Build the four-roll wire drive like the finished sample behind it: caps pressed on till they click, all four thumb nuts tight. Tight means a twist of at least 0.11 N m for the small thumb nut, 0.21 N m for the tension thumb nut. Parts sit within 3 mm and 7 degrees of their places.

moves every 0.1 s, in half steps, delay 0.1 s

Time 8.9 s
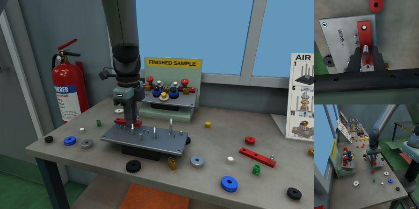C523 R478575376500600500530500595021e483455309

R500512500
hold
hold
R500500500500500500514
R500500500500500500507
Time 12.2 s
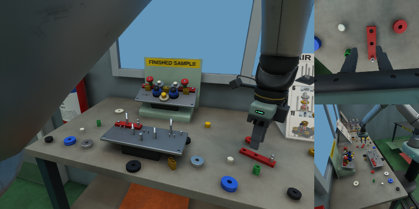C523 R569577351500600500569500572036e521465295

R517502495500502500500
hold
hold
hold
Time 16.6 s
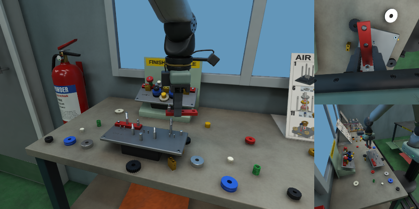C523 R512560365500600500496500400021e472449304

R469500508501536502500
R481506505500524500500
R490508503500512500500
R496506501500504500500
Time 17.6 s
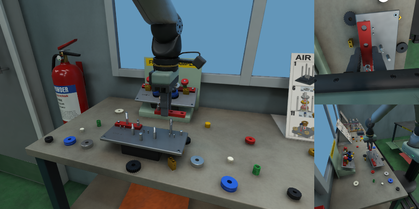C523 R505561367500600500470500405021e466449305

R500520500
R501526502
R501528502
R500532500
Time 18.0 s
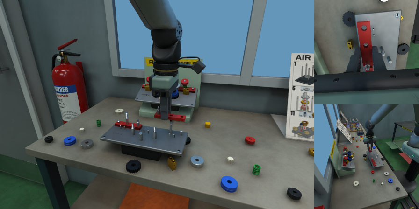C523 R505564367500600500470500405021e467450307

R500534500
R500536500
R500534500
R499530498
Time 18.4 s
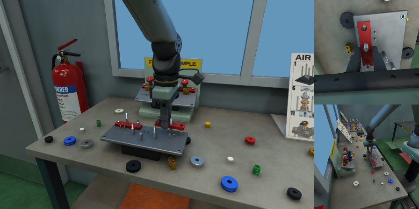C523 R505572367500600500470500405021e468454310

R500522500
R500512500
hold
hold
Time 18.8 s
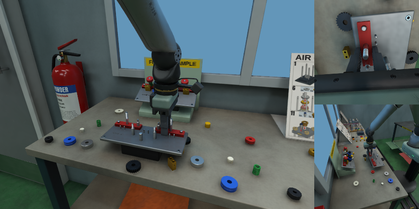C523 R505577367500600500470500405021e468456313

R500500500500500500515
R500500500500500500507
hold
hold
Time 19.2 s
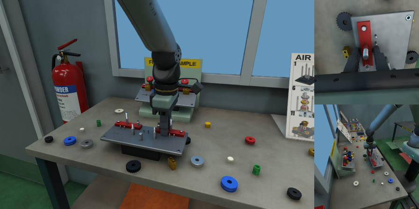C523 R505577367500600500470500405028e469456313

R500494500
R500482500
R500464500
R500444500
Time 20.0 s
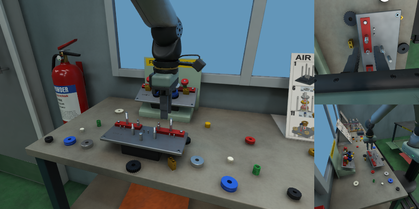C523 R505561368500600501470501405028e467450306

R501530537500496500495
R501548543
R500552541500496500500
R501548535
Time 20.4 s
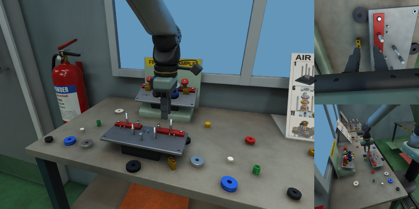C523 R506568376500600500472500404026e468455312

R500534525
R500520515
R500510508
R501504504500498500500
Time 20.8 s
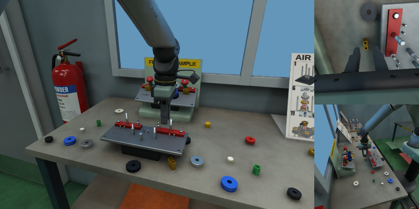C523 R505575381500600500474500404026e469462319

hold
hold
hold
hold
R500514500
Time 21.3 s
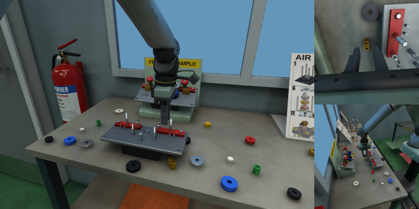C523 R506575381500600499474499403026e469462319

R500530500
R500542500502502499500
R498546501
R498536501
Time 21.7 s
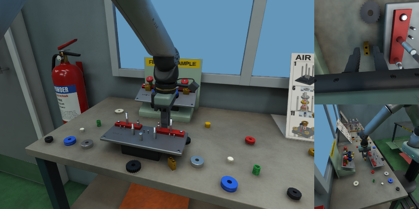C523 R506582381500600500473500404026e469465321

R500522500
R500510500
hold
R500500500
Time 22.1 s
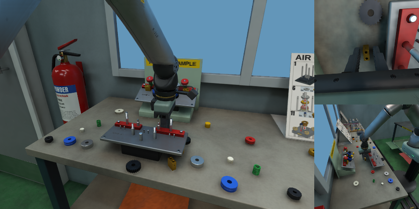C523 R505587381500600500474500404026e470468324

R500500500501500502483
hold
R502500499
hold
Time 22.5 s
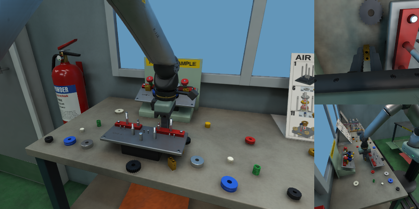C523 R506587381499600500474500404012e471468324

R500500500499500498497
R500500500499500498505
hold
R500500500
hold
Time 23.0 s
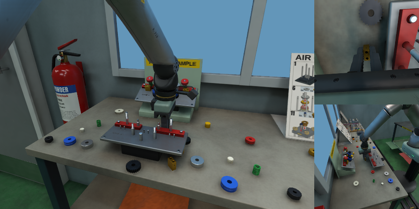C523 R506587381500600500474500404012e470468324

R500498500
R500486500
R500468500
R500442500
R499422498
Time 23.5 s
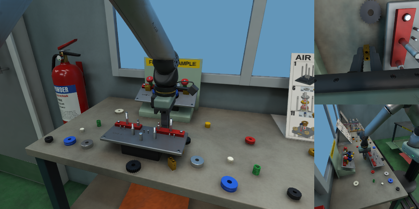C523 R506582381500600500474500404012e470466322

R494420493
R486432485
R467456467
R448480449501502502500
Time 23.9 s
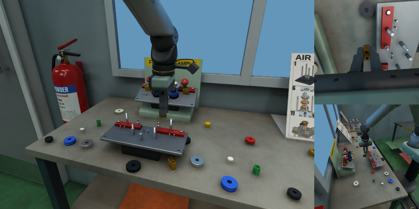C523 R503566379500600501474501404012e467457314

R445498448
R455510456498502501500
R470516471
R481514482
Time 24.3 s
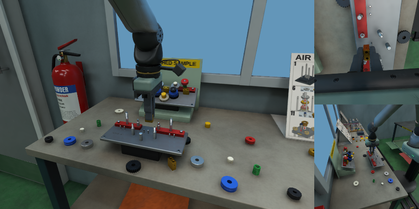C523 R492566368500600500472500404012e462450306

R492512492
R498508499
hold
hold
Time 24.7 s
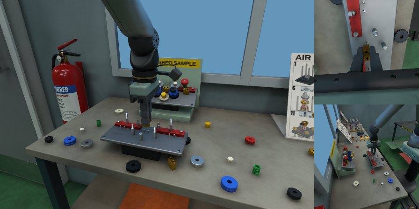C523 R491568367500600500472500404012e461450305

hold
R500508500
R499516498501502502500
R499520498
R500520500
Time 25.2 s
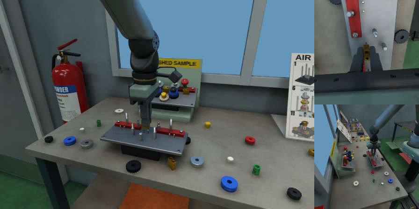C523 R491570366499600500472500404012e461450306

R500518500
R500516500
R500508500
hold
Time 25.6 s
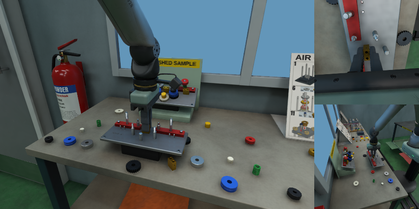C523 R491574366499600500471500404012e462452309

hold
R500500500500500500514
R500500500500500500506
hold
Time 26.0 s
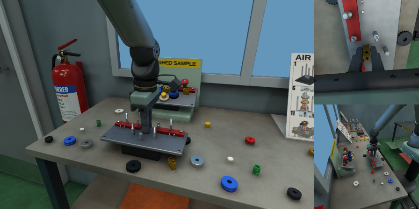C523 R491574366499600500471500404025e462452309

hold
R500492500
R500478500
R498466494500494500500
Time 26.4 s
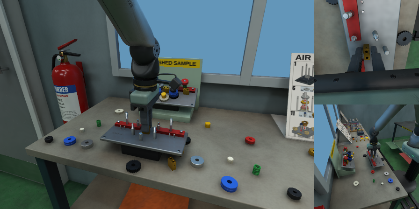C523 R491573366499600500471500404018e462452308

R494458485500482500500
R489464472500464500500
R485484456499446498500
R482504447499434498536
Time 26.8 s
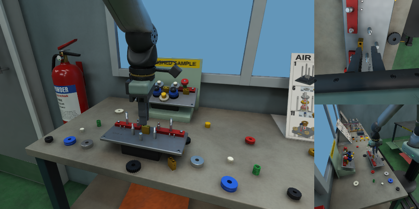C523 R489565362499600500492500400018e462447301

R479512443500430500500
R479516443500432500500
R480520445500434500500
R482526455500442500500
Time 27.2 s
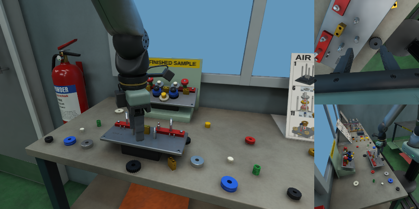C523 R485568349500600501543501410054e465442293

R487532464500456500500
R492532477500472500500
R497526488500488500500
R499516496500496500500
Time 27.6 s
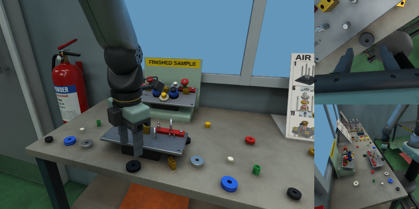C523 R482575342499600501568501426054e467441293

hold
hold
hold
R501508502500494500500
R501518502498486499500
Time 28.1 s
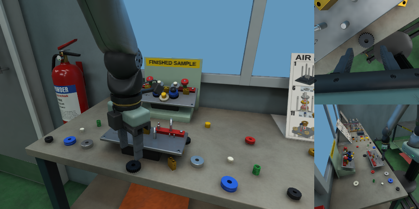C523 R482576342499600500568501427054e467442294

R501530502498482499500
R500538500500480500500
R502542499500486500500
R500540500
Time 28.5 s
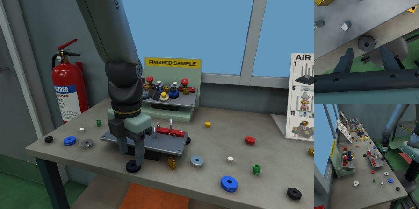C523 R482582342500600500577500436054e469445299

R500530500
R500518500
hold
R500502500
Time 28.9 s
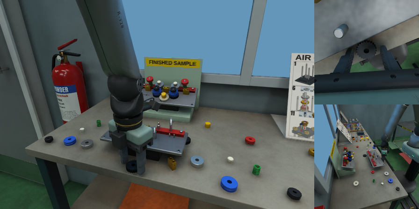C523 R482589342500600499578499438054e470449305

R500500500500500500481
hold
hold
hold
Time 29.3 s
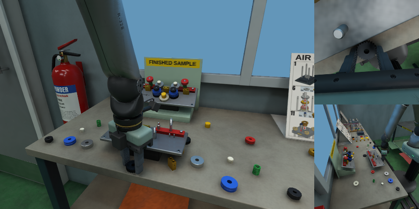C523 R482589342500600499578499438038e470449305

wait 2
R500488500
R500472500
R500448500
R501430502
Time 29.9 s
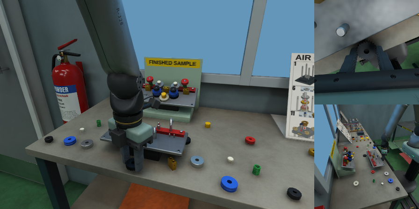C523 R482586342500600499579499438038e470448302

R500422508500496500500
R497430519500490500500
R495450538500482500500
R495472553498476501500
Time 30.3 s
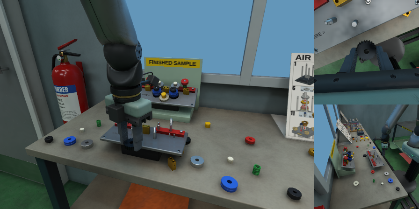C523 R482571344500600500581500441038e467441291

R495484561498472501500
R495486559500472500500
R494490549500476500500
R496492540500480500500
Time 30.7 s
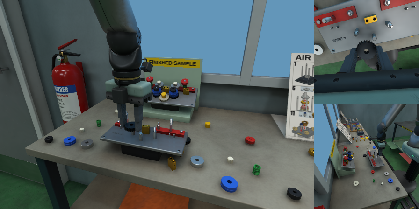C523 R481566357500600499591499458038e468443295

R497494528500486500500
R498496517500492500500
R501498510
R500498506500498500500
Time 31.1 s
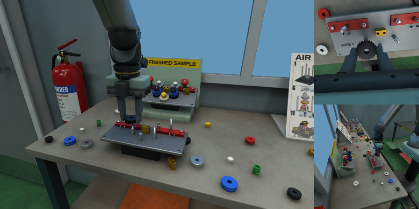C523 R480564364500600498595499469038e468445298

hold
R500500500
hold
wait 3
R499510498
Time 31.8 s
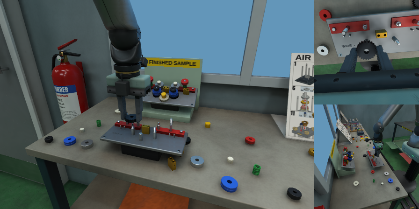C523 R480564364500600498595499470038e468445299

R501522498502500499500
R502528499e495510514
R500528500e494512516
R498532501
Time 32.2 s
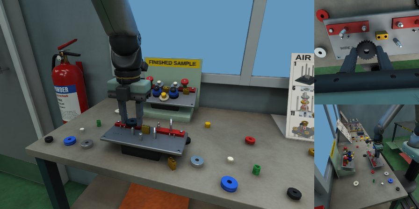C523 R480568364500600499595499470038e468446301

R500534500
R500530500
R500522500
R500512500
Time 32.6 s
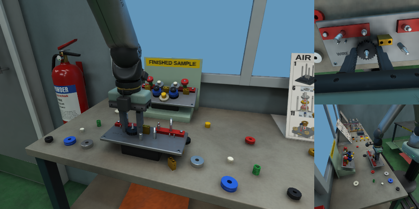C523 R480576364500600499595499470038e468450305

hold
hold
R500502500500500500514
R500502500500500500508
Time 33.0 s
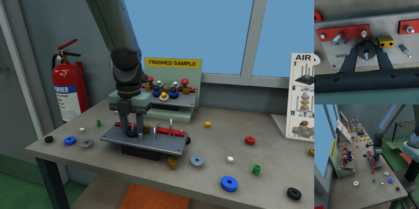C523 R480577364501600499595499470038e468450306

R500500500
hold
R500492500
R500480500
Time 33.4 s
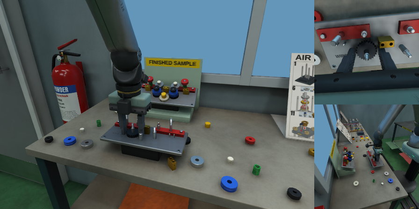C523 R480577364501600499595499470046e468450306

R504460501
R511442503
R533442506
R566456514
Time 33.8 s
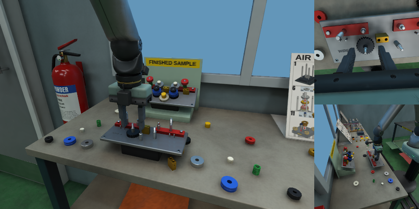C523 R481569364501600499595499470046e468447301

R590472520500500500508
R599486522
R601496521
R601502521
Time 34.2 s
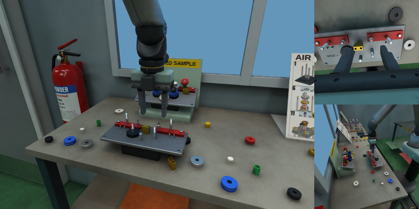C523 R499562368501600500595499470054e475447301

R590516520
R572536516502498499500
R548552510
R522554505
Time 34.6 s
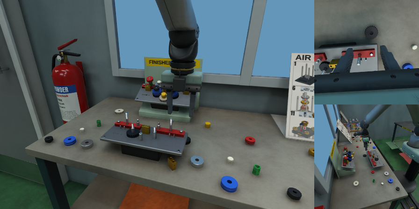C523 R518566373500600500596500471054e485454307

R505546503
R500530500
R499516498
hold
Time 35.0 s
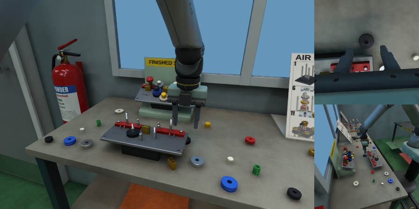C523 R521575373500600500596500471054e488459312

hold
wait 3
R502500501
hold
hold
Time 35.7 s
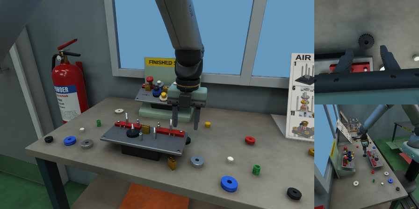C523 R521576373501600500596499471054e488459312

hold
R498508501501494502500
R498518501499488502500
R499530498498486501500
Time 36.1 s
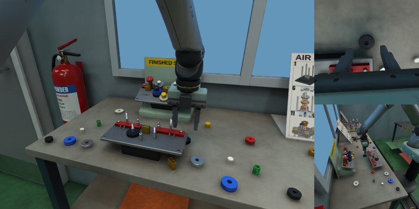C523 R521577373500600500597500474054e489460312

R499540498500486500500
R500544500
R500542500
R500530500
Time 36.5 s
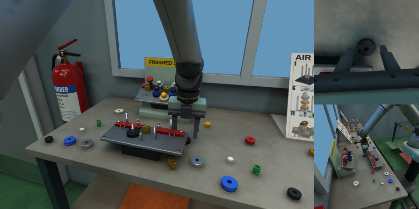C523 R521586373500600500598500481054e492464315

R500518500
hold
R500502500
R500500500500500500481
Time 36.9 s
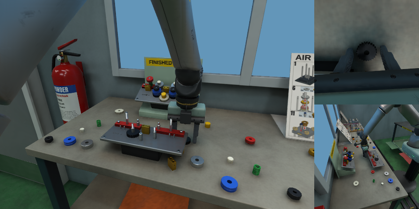C523 R521589373500600500598500481054e492466317

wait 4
R500500500500500500496
hold
hold
R501488502
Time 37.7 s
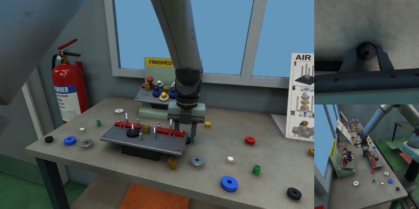C523 R521590373500600500598500481039e492466317

R501472504
R503450503
R503434503
R501420502
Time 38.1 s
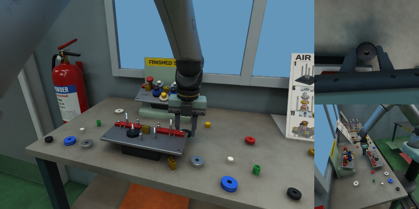C523 R522582374500600500598500481039e491463315

R498414499500498500500
R490420494500494500500
R478436487498490501500
R457460476498480501500
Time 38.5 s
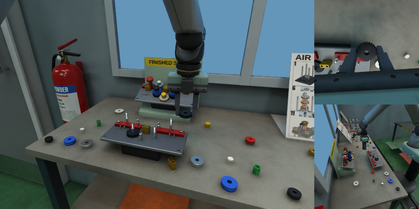C523 R520564373500600500599500484039e488455307

R437480465500472500500
R429496458500468500500
R434504459498468501500
R443508465498474501500
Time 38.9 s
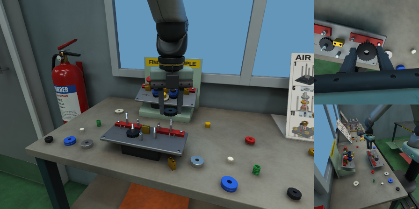C523 R507560365500600500600500506039e482447299

R452510473501478502500
R468512481501484502500
R481514489498492501500
R490510494500496500500
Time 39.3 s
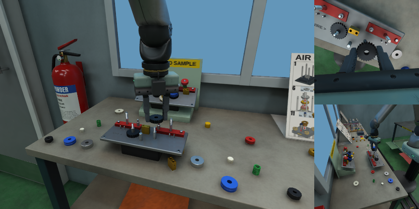C523 R498563360499600500598501520039e479444295

R497506497500498500500
R500502500
hold
R500500500
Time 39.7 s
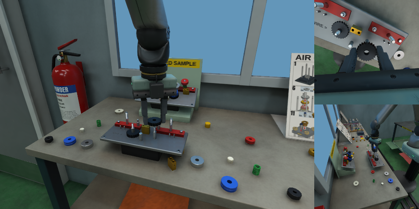C523 R497564359499600499598501522039e479444295

hold
R500502500
R500510500
R502520501
R502528501
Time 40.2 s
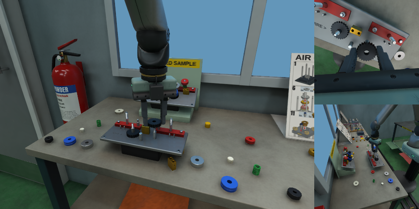C523 R497566359499600499598501522039e479445296

R500530500
R500532500
R499534498
R500530500
